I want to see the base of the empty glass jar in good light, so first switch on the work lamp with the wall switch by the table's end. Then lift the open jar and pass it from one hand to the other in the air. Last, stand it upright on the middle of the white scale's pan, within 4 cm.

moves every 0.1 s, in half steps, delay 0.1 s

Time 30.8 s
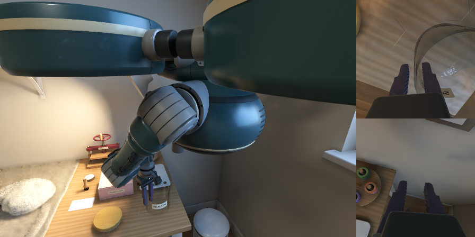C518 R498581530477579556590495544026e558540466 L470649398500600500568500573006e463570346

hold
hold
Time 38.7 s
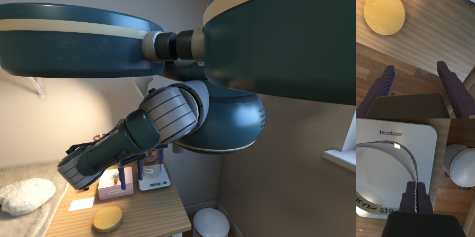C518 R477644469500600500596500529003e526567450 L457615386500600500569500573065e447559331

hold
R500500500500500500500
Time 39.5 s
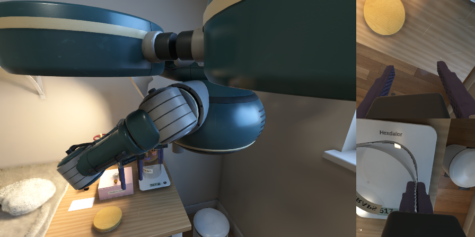C518 R477644469500600500596500529003e526567450 L457615386500600500569500573065e447559331

hold
hold
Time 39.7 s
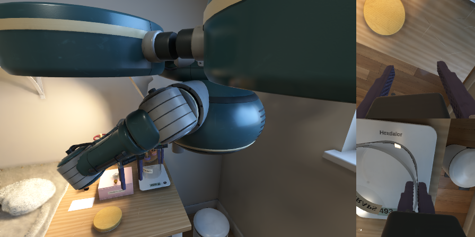C518 R477644469500600500596500529018e526567450 L457615386500600500569500573065e447559331

hold
R500496500498500500506
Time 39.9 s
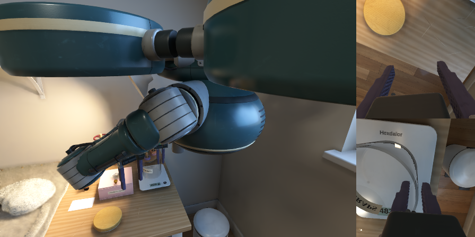C518 R477644469500600500596500529018e526567450 L457615386500600500569500573065e447559331

R502484500
R502464500498500502510
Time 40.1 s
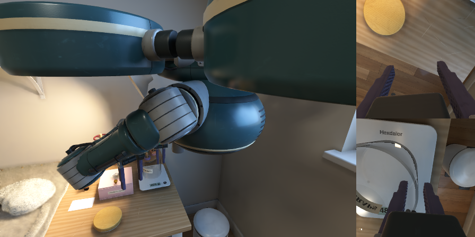C518 R477642469500600499596500529028e527567450 L457615386500600500569500573065e447559331

R502440500
R506422499500500500517
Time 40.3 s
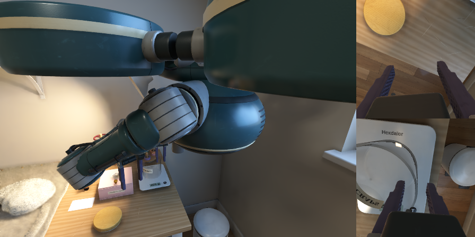C518 R477636469499600499596501529038e529566452 L457615386500600500569500573065e447559331

R521414495
R542420489500500498522
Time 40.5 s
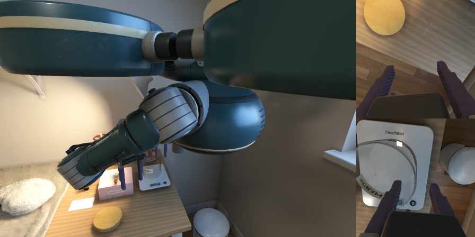C518 R479630469499600500596501529050e532564454 L457615386500600500569500573065e447559331

R569438483
R581456481
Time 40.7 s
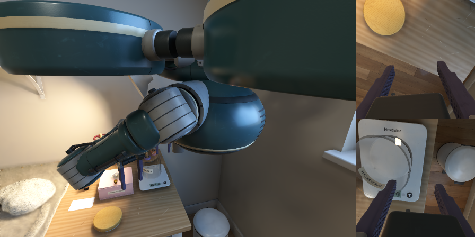C518 R486622467499600500596501529065e539563457 L457615386500600500569500573065e447559331

R579474480498500500500
R559486484
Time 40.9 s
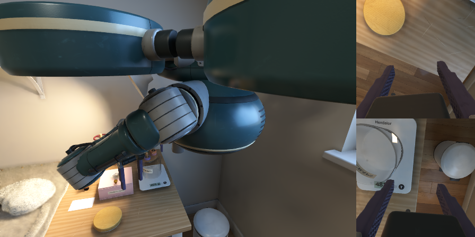C518 R494620465499600500596501529065e548561458 L457615386500600500569500573065e447559331

R532496490
hold
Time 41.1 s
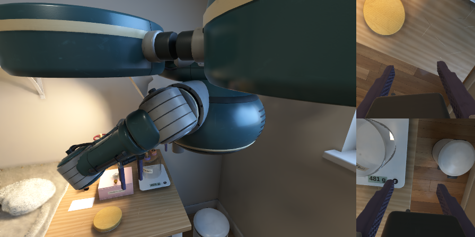C518 R496619465499600500596501529065e552559459 L457615386500600500569500573065e447559331

R502500500
hold
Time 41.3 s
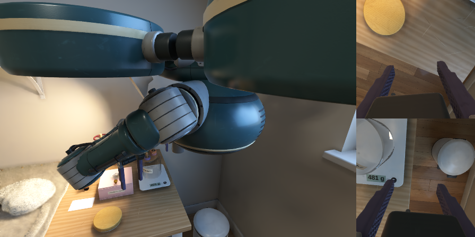C518 R496619465499600499596501529065e552559459 L457615386500600500569500573065e447559331

hold
hold
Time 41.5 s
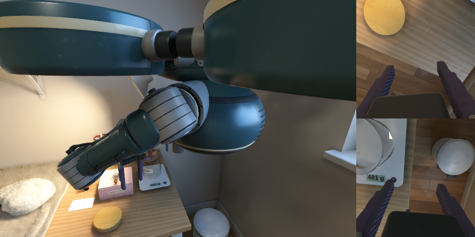C518 R496619465499600499596501529065e552559459 L457615386500600500569500573065e447559331

hold
hold
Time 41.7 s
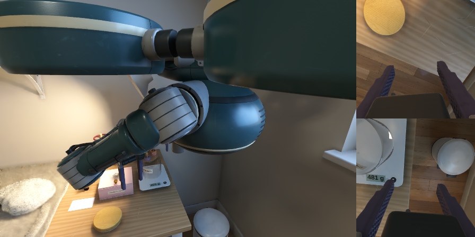C518 R496619465499600499596501529065e552559459 L457615386500600500569500573065e447559331

hold
hold
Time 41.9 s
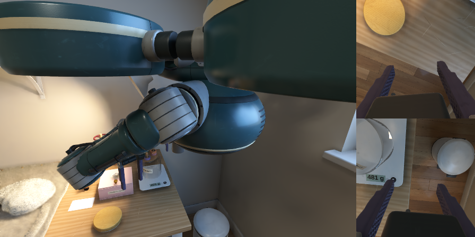C518 R496619465499600499596501529065e552559459 L457615386500600500569500573065e447559331

hold
hold
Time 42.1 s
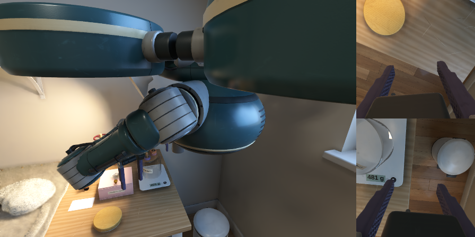C518 R496619465499600499596501529065e552559459 L457615386500600500569500573065e447559331

done
